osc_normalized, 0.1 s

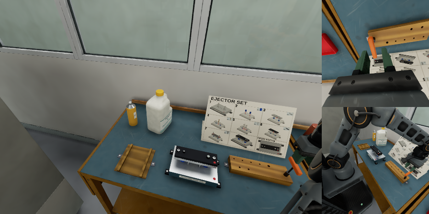R 448 -320 183, 0 -1 -100, 9 100 -1, 32. Base. Camera 26 181 687, 79 14 -59, 17 -99 0

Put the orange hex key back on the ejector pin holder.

done
